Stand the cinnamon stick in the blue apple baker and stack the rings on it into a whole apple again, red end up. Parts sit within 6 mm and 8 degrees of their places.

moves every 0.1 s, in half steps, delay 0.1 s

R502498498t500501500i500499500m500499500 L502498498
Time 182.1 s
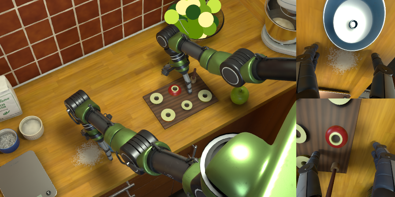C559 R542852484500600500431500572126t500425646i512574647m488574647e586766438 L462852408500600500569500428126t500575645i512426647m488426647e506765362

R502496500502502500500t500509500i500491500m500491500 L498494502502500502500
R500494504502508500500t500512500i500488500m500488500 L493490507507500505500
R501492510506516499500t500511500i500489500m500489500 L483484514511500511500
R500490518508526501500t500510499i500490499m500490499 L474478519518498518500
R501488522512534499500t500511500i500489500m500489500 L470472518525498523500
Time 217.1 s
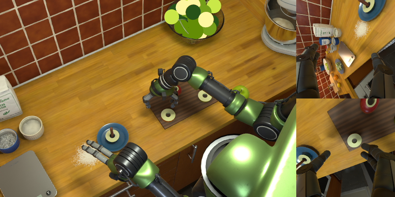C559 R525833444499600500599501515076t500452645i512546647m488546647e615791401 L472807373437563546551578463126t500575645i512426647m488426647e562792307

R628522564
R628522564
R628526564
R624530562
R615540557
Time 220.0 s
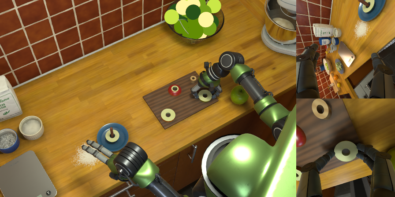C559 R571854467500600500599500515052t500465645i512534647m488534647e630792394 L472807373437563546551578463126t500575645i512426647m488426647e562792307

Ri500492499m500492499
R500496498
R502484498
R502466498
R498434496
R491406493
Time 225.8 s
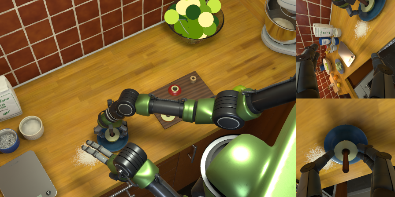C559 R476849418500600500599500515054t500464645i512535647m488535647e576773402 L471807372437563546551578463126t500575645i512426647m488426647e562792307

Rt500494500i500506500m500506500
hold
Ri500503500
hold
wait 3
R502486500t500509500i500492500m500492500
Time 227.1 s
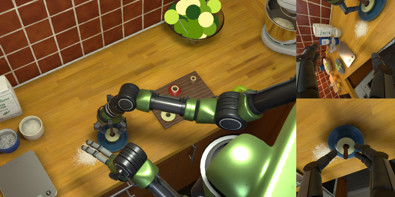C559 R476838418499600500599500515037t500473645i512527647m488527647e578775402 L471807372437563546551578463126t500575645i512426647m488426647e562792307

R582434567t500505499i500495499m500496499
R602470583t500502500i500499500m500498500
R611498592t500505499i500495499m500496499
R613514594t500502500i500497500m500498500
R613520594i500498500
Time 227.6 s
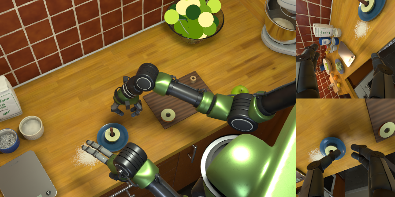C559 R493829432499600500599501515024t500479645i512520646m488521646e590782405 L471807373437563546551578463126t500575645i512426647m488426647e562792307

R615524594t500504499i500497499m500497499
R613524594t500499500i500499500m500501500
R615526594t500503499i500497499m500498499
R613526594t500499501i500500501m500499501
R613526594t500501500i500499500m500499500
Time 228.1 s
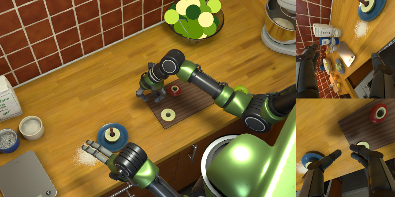C559 R516833452499600500599501515020t500481644i512518646m488519646e604787407 L471807373437563546551578463126t500575645i512426647m488426647e562792307

R611528592t500504499i500497499m500497500
R611534590t500500501i500499500m500500501
R602542585t500502500i500498500m500498500
R591550576t500497501i500502501m500500501
R567550555
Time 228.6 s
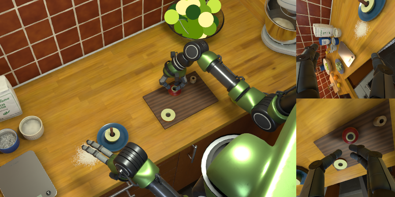C559 R538841470499600500599501515017t500483645i512516646m488518646e614789409 L472807373437563546551578463126t500575645i512426647m488426647e562792307

R542542533
R522528514
hold
R504504500
hold
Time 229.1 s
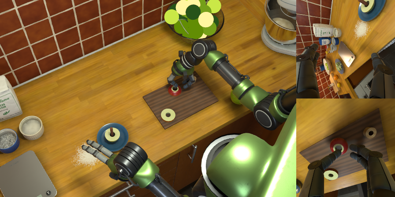C559 R545847476500600500599500515020t500481645i512518647m488518647e616789411 L472807373437563546551578463126t500575645i512426647m488426647e562792307

hold
hold
hold
R500498498
hold
hold
R500498498
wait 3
R502502498
R502508498
R502516498
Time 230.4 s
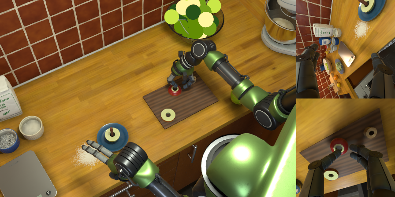C559 R544848476500600500599500515020t500481645i512518647m488518647e616789411 L472807373437563546551578463126t500575645i512426647m488426647e562792307

R502524498
R502528500
R500528500
R502522498
R502516498
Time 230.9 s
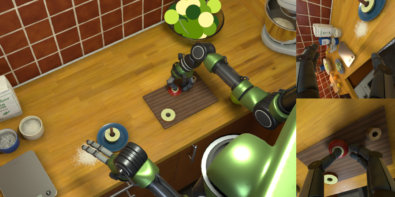C559 R544852476500600500599500515020t500481645i512518647m488518647e616789411 L472807373437563546551578463126t500575645i512426647m488426647e562792307

hold
R502504498
hold
hold
Ri500495500m500494499
hold
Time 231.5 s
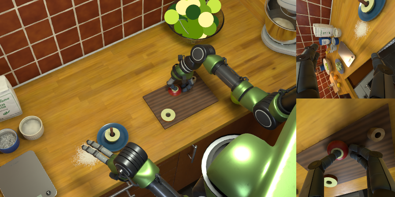C559 R544854476500600500599500515020t500481645i512518647m488518647e616789411 L472807373437562546550578463126t500575645i512426647m488426647e562792307

Ri500495500m500494500
Ri500495500m500495500
Ri500495500m500496500
Ri500495500m500495500
Ri500499500m500498500
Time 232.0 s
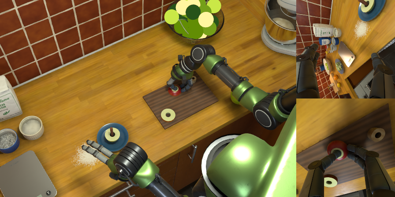C559 R544854476500600500599500515013t500481645i512511647m488511647e616789411 L472807373437563546550578463126t500575645i512426647m488426647e562792307

Rt500502499i500498499m500499499
Ri500499499
Rt500503499i500498499m500499499
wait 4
R502498498
R502496498
R502494498
R500490500
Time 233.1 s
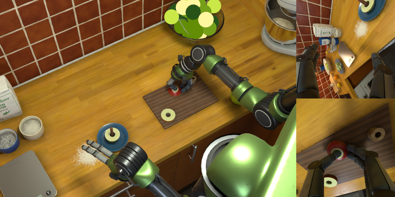C559 R544854476500600500599500515012t500481645i512510647m488510646e616789411 L472807373437563546551578463126t500575645i512426647m488426647e562792307

R500478500
R500460498
R496448478
R489442443
R482452410
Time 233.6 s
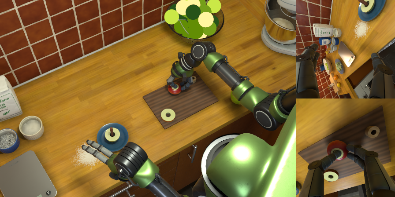C559 R544848474500600500599500515011t500481645i512510647m488510646e616789410 L472807373437563546550578463126t500575645i512426647m488426647e562792307

R474470382
R472490374
R472504376
R478512398
R485518425
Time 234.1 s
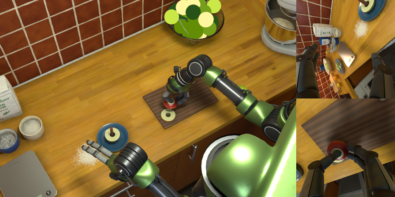C559 R538844452500600501599500515011t500481645i512510647m488510646e621792399 L472807372437562546551578463126t500575645i512426647m488426647e562792307

R493518457
R496512478
hold
hold
hold
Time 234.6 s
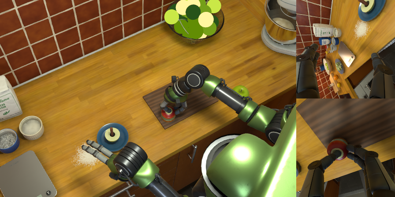C559 R537847444500600500599500515011t500481645i512510647m488510646e624792396 L472807373437563546551578463126t500575645i512426647m488426647e562792307

hold
R502500500
R502504500
R502510500
R502514500
R502518500
R502518500
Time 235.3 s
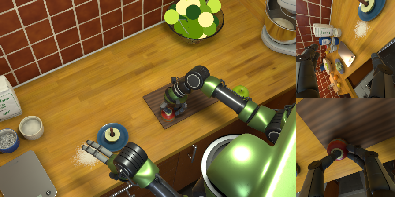C559 R537849444500600500599500515011t500481645i512510647m488510646e624792396 L472807373437563546551578463126t500575645i512426647m488426647e562792307

R502514498
R502510498
hold
hold
R502500500
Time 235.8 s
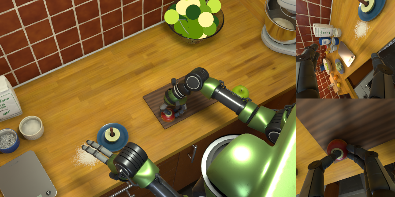C559 R537851444500600500599500515011t500481645i512510647m488510646e624792396 L472807373437563546551578463126t500575645i512426647m488426647e562792307

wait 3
Rt500502500
Rt500501500i500499500m500499500
Rt500499500i500501500m500501500
R502494498i500502500m500502500
R502490498t500499500
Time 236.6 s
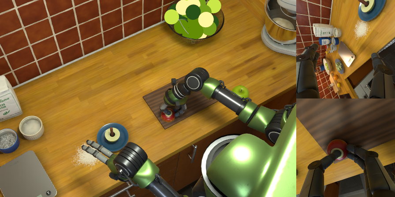C559 R537851444500600500599500515013t500481645i512511647m488510647e624792396 L472807373437563546551578463126t500575645i512426647m488426647e562792307

R502484498i500501500m500501500
R502478500i500501500m500501500
R502476500t500501500i500505500m500505500
R500478500t500502500
R500486498
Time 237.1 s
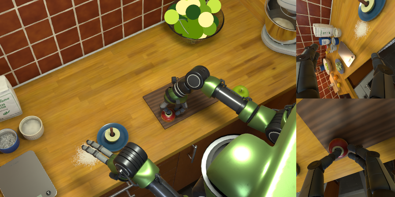C559 R537848444500600500599500515016t500481645i512514647m488514646e624792396 L472807373437563546551578463126t500575645i512426647m488426647e562792307

hold
hold
hold
R500498498t500495501i500505500m500505500
R496498498t500487501i500513500m500514500
R490498497t500479500i500521500m500521500
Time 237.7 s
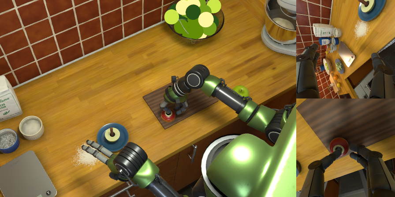C559 R536847444500600500599500515022t500480645i512519647m488518646e624792396 L472807373437563546551578463126t500575645i512426647m488426647e562792307

R485498496t500481500i500519500m500520500
R483500496m500513500
R483500496
R485502496i500503500
R487502495
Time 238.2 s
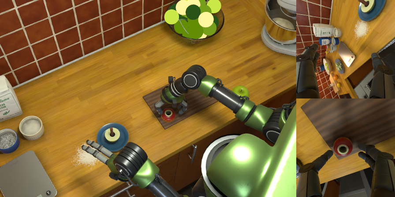C559 R533847444500600500599500515063t500459646i512539647m488540647e622792397 L471807373437563546551578463126t500575645i512426647m488426647e562792307

R492504497
R494504499
R498506498
R500506498
R502508498
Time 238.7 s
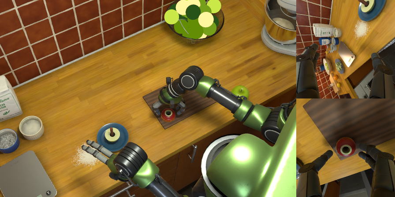C559 R531848443500600500599500515064t500459646i512540647m488540647e621792398 L472807373437563546551578463126t500575645i512426647m488426647e562792307

R502510500
R502512500
R502516500
R502518500
R502520498
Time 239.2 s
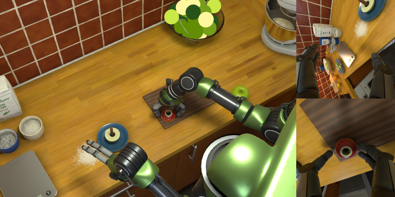C559 R531851443500600500599500515064t500459646i512540647m488540647e621792398 L472807373437563546551578463126t500575645i512426647m488426647e562792307

R500518498
R502516498
hold
R502504500
hold
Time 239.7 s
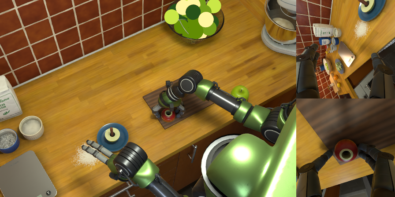C559 R531854443500600500599500515064t500459646i512540647m488540647e621792398 L472807373437563546551578463126t500575645i512426647m488426647e562792307

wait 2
Rt500505500i500495500m500495500
hold
Rt500505500i500495500m500495500
Rt500505500i500495500m500495500
Rt500505500i500495500m500495500
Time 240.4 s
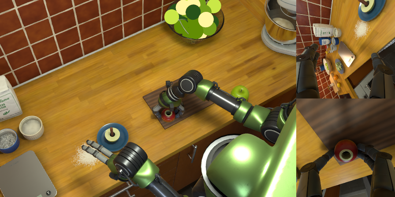C559 R531854443500600500599500515055t500463646i512536647m488536647e620792398 L472807373437563546551578463126t500575645i512426647m488426647e562792307

Rt500501500i500499500m500499500
Rt500504499i500497499m500498499
Rt500507498i500495499m500495499
Rt500510498i500493499m500493499
hold
Ri500492499m500492499
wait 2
R502488498
R502472498
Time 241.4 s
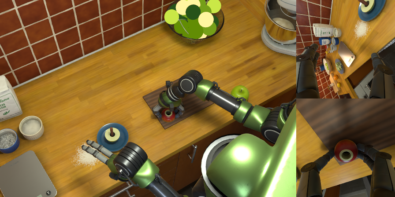C559 R531854443500600500599500515052t500466645i512535647m488534647e621792398 L472807373437563546551578463126t500575645i512426647m488426647e562792307

R500444498
R496416496
R479398488
R459392478
R432406466
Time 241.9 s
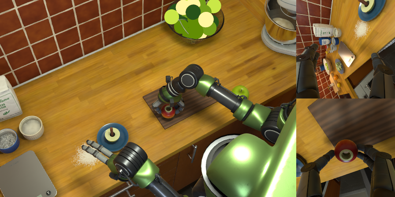C559 R530843443500600500599500515051t500466645i512535647m488534647e620792398 L472807373437562546550578463126t500575645i512426647m488426647e562792307

R410424456
R391448448
R383466443
R381482441
R380492439
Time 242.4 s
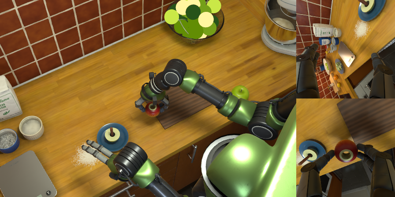C559 R512829435500600500599500515051t500466645i512535647m488534647e607788402 L471807373437563546551578463126t500575645i512426647m488426647e562792307

R380500439
R380504439
R387506442
R398506449
R421504461
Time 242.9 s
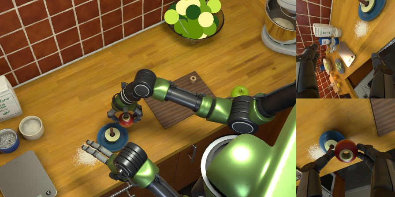C559 R487829423501600500599499515051t500466645i512535647m488534647e588781403 L471807373437563546551578463126t500575645i512426647m488426647e562792307

R446502472
R472500485
hold
hold
hold
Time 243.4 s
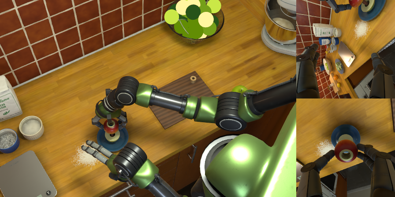C559 R476829417500600500599500515051t500466645i512535647m488534647e578775402 L471807372437563546551578463126t500575645i512426647m488426647e562792307

hold
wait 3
R504498502
hold
hold
hold
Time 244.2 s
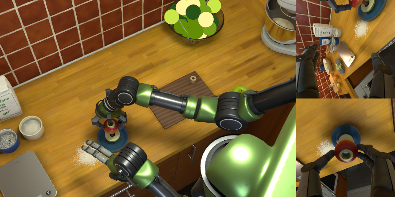C559 R476829418500600500599500515051t500466645i512535647m488534647e578775402 L471807372437563546551578463126t500575645i512426647m488426647e562792307

R504508500
R504518500
R504540500
R502558500
R502568500
R504566500
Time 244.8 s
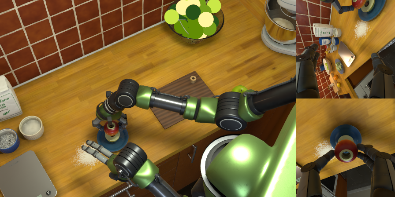C559 R476835418500600500599500515051t500466645i512535647m488534647e578775402 L471807372437563546551578463126t500575645i512426647m488426647e562792307

R504552500
R504536500
R504520500
hold
hold
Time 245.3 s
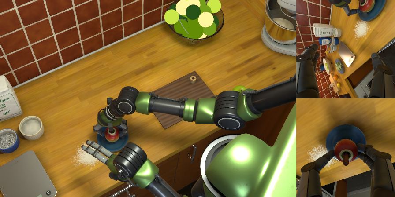C559 R476845418500600500599500515051t500466645i512535647m488534647e577774402 L471807373437563546551578463126t500575645i512426647m488426647e562792307

hold
Rt500506499i500494499m500495499
Rt500502500i500498500m500498500
Rt500499500i500501500m500501500
Rt500498500i500502500m500502500
Rt500497500i500503500m500503500
Rt500496500i500505500m500504500
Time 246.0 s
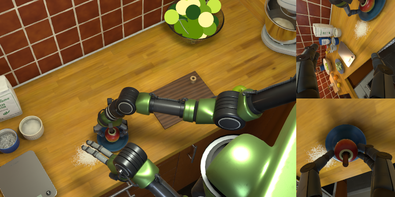C559 R476846417500600500599500515055t500463645i512536647m488536647e577774402 L471807372437563546551578463126t500575645i512426647m488426647e562792307

Rt500488500i500512500m500512500
Rt500481500i500519500m500519500
R502498500t500482500i500517500m500518500
Rt500488500
hold
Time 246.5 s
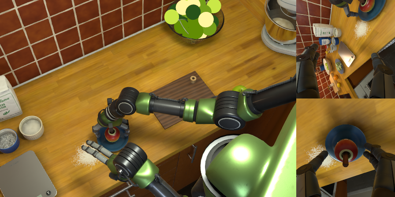C559 R476846418500600500599500515093t500444646i512555647m488555647e577774402 L471807372437563546551578463126t500575645i512426647m488426647e562792307

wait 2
Rm500501500
R502496500
R502486500
R502470500
R504440500
R508412499
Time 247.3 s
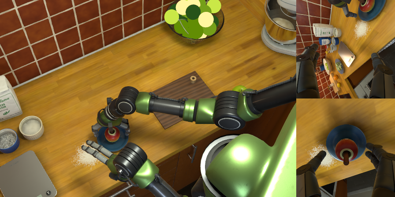C559 R475844418500600500599500515099t500441646i512557647m488558647e577774402 L471807372437563546551578463126t500575645i512426647m488426647e562792307

R520390498
R540384493
R571402488
R603428484
R619454480
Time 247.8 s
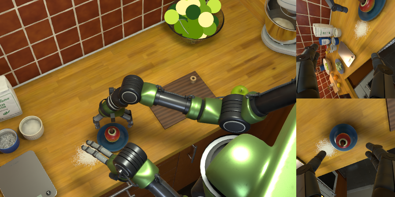C559 R480825417499600500599501515099t500441646i512557647m488558647e582778401 L471807372437563546551578463126t500575645i512426647m488426647e562792307

R619472480
R599484483
R571492488
R542498493
hold
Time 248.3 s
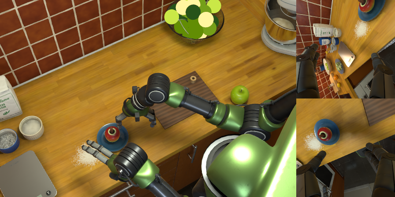C559 R501818413499600500599501515099t500441646i512557647m488558647e600787397 L472807372437562546550578463126t500575645i512426647m488426647e562792307

R508500499
hold
hold
hold
hold
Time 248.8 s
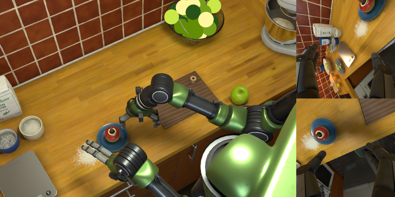C559 R503818413500600500599500515099t500441646i512557647m488558647e601787397 L471807373437563546551578463126t500575645i512426647m488426647e562792307

hold
hold
hold
hold
hold
